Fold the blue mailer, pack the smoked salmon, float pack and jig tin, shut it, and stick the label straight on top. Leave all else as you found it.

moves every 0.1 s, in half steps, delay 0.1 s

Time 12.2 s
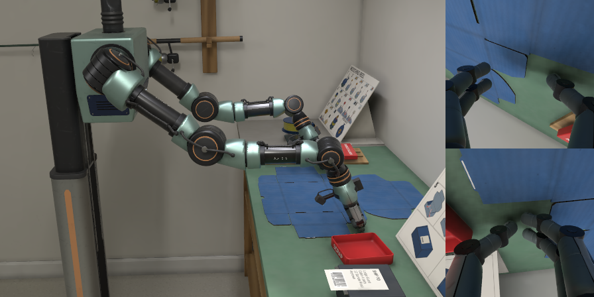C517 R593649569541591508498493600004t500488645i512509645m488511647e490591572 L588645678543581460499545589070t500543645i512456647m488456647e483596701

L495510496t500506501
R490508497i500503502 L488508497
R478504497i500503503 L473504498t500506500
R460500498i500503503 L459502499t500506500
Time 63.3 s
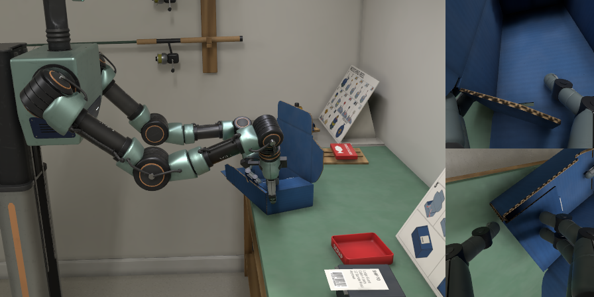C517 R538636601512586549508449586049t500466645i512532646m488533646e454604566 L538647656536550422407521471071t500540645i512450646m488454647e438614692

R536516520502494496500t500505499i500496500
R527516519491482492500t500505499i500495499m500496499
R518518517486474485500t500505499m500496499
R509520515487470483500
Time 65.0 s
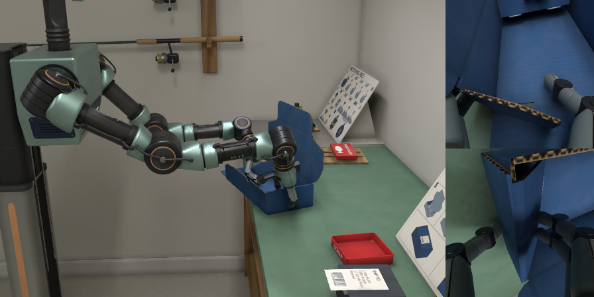C517 R547643606513588546467460585039t500472644i512528646m488527646e460594570 L538647656536551422407521471071t500540645i512450646m488454647e438613692

R497508500496500498500t500504500i500496499
R497508500t500506500i500494499m500496499
R499506498497500500500t500506499i500494499m500495499
R498506497497500500500t500507499i500493499m500494499
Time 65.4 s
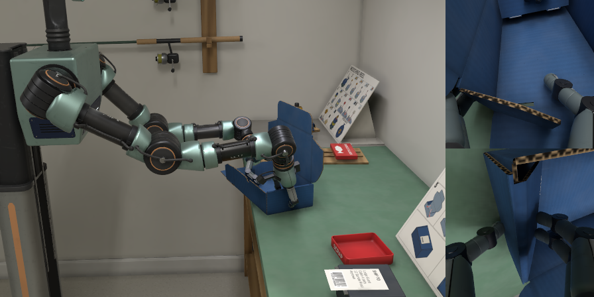C517 R547644605514589544467462586035t500474644i512526646m488525646e460595571 L538647656536551422407521471071t500540645i512450646m488454647e438613692

R499506498497498500500t500507499i500492499m500493499
R499506498497498500500t500507499i500492499m500493499
R496504498497500500500t500508499i500492499m500492499
R496504498496500498500t500509498i500492498m500492498
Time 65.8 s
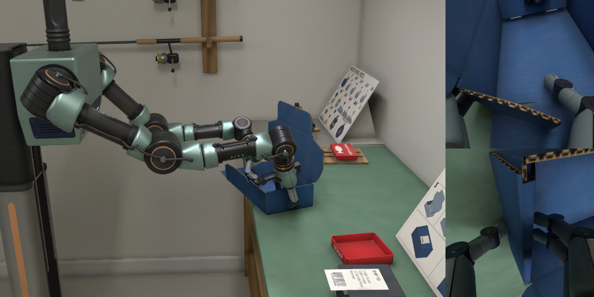C517 R548645604514590542466465587025t500479644i512521645m488521645e460595571 L538647656536551422407521471071t500540645i512450646m488454647e438614692

R498504497t500509498i500492498m500492498
R499504496497500500500t500510498i500491498m500491498
R499504493t500510497i500491498m500490497
R499504493t500510497i500490497m500489497
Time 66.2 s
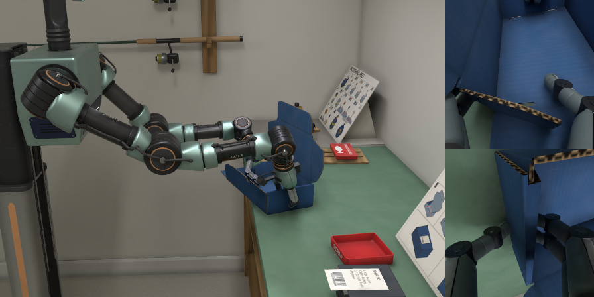C517 R548645603516590540466467588018t500483644i512518645m488519645e460595571 L538647656536551422407521471071t500540645i512450646m488454647e438614692

Rt500511496i500488496m500487496
R498504494497500500500t500512496i500487496m500486496
Ri500486495m500486495
R499504496497500500500t500513495m500485495
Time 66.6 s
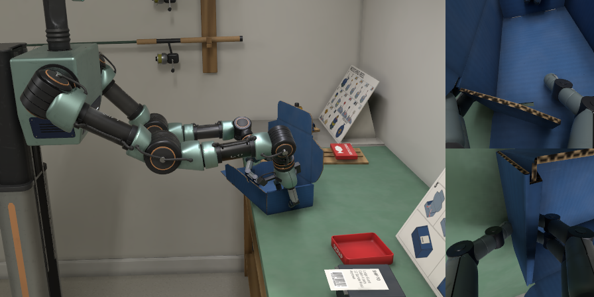C517 R548645603516591539465468588018t500484644i512518646m488519646e460595571 L538647656536550422407521471071t500540645i512450646m488454647e438614692

R499504496497500500500
R498504494496500498500t500514494i500484495m500484494
hold
R499504496497502500500t500516493i500483494m500483493
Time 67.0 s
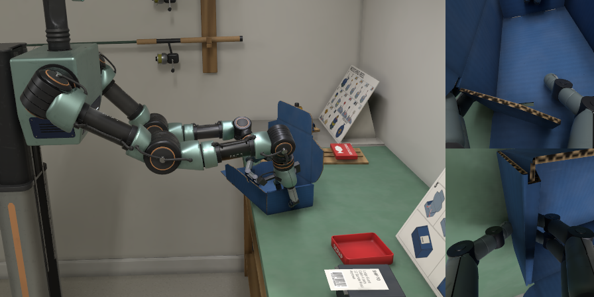C517 R548645603517591538465470589017t500484644i512518646m488518646e459595572 L538647656536550421407521471071t500540645i512450646m488454647e438614692

R499506496496502501500
R498506494494500499500t500517492i500482493m500482493
hold
R499506493497500500500t500519492i500481493m500481493
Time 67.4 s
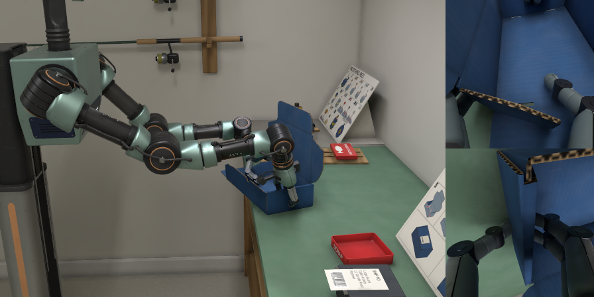C517 R548645603517592536465472589017t500484644i512518645m488518645e459595572 L538647656536550422407521471071t500540645i512450646m488454647e438613692

R499506493497500500500
R498506494496500498500
hold
hold
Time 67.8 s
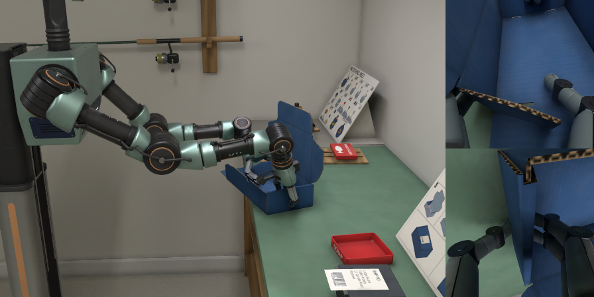C517 R548645603518592535465473590017t500484644i512518645m488518645e459596573 L538647656536550422407521471071t500540645i512450646m488454647e438613692

R493506491501504502500
R483506485505508504500
R471506479502512503500
R464506477501516502500 L496510498
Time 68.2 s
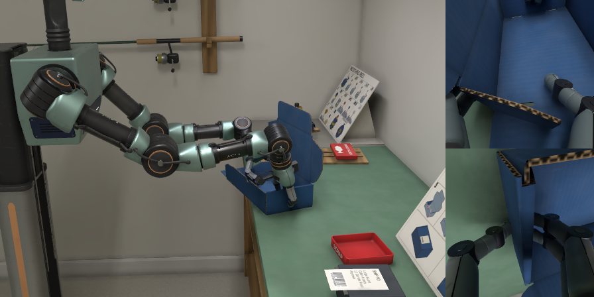C517 R546645602518591536468471590017t500484644i512518646m488518646e456600572 L538647656536550421407521471071t500541645i512451646m488454647e438614692

R457506477498518501500
R457506477498518501500
R457506480498518501500 Lt500501500i500503500m500502500
R458506482498518501500 Lt500502500
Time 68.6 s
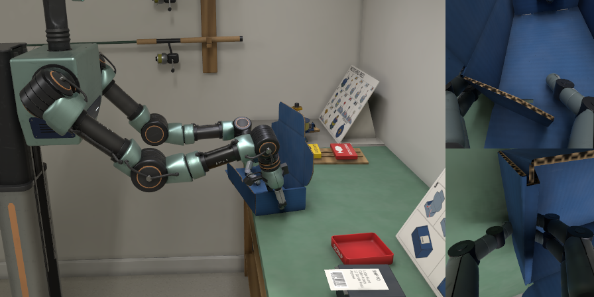C517 R539645599523591534479471593017t500484644i512518646m488518646e447610572 L537647655536550421407521471073t500543645i512453646m488454647e438614692

R458504482498516501500t500519491i500480492m500480492
R461504482500516503500
R465504484500514503500
R472504486498510501500
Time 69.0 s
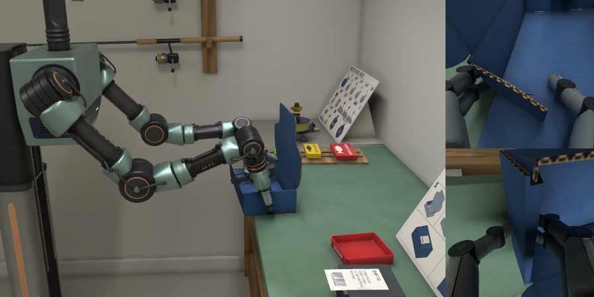C517 R531645597527591531491470595017t500484644i512518646m488518646e439617573 L537647655536550421407521471073t500545645i512455646m488456647e438614692

R481504489498506501500
hold
hold
hold
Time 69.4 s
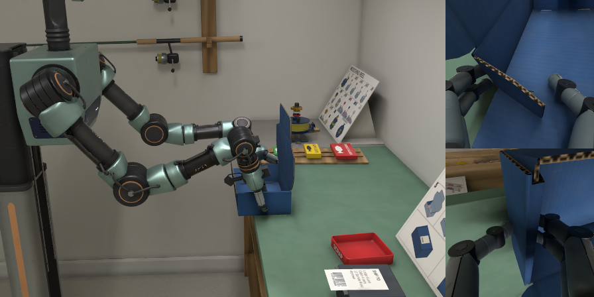C517 R529645597528591531494470595017t500484644i512518646m488518646e438618573 L537647655536550421407520471073t500546645i512455646m488456647e438614692

R497504490508500501500
R496504488520502503500
R497502487527502502500
R499500488530502502500t500517492i500479491m500479491
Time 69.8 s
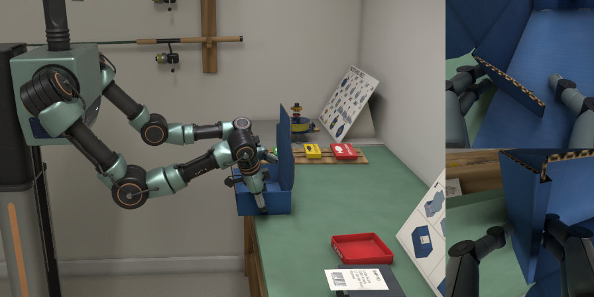C517 R529645596527587541495459591015t500486643i512518646m488518646e437619568 L537647655536550421407520471073t500546645i512455646m488456647e438614692

R499500488530502502500
R500498490528502501500
R498498491528502501500
R498496491528502501500t500513494i500484492m500479490
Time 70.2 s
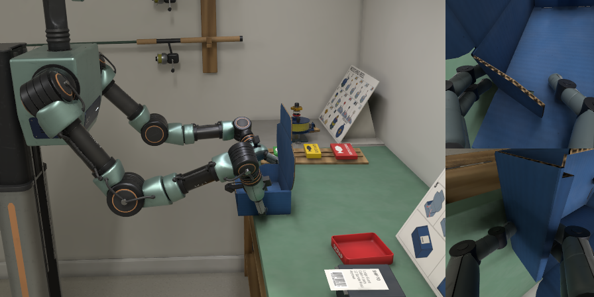C517 R529645595527578557497441581007t500489642i512511644m488515645e436620559 L537647655536550421407520471073t500546645i512455646m488456647e438614692

R499494493518502501500t500515494i500486494m500479491 Lt500498500
hold
R499494496507500499500m500478490
R500494497507500499500
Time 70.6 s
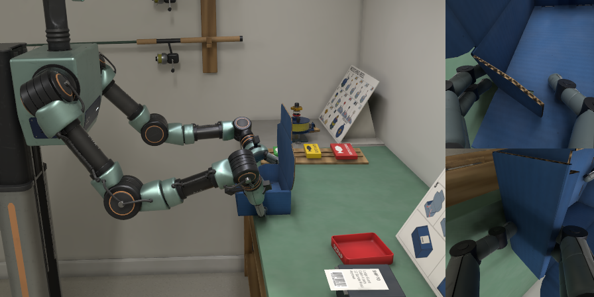C517 R529645595527574561498437578008t500488642i512511644m488515646e435620557 L537647655536550421407520471073t500545645i512455646m488456647e438614692

R499496498497500500500
R500498500489500499500
R498500501484500499500
R500502503480500500500
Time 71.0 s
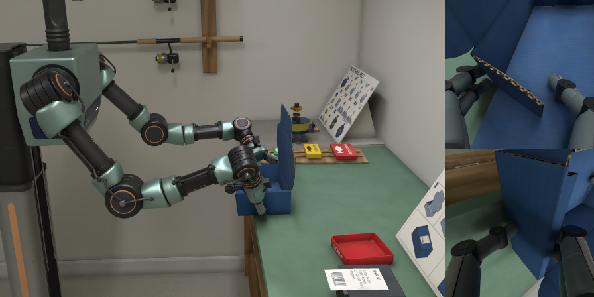C517 R529646595527580554497445583006t500489643i512511644m488514645e436620561 L537647655536550421407521471073t500545645i512455646m488456647e438614692

R499504506477500500500
R499504506474500500500
R499506506472500499500t500515493i500485493m500479490
R498508507470500500500
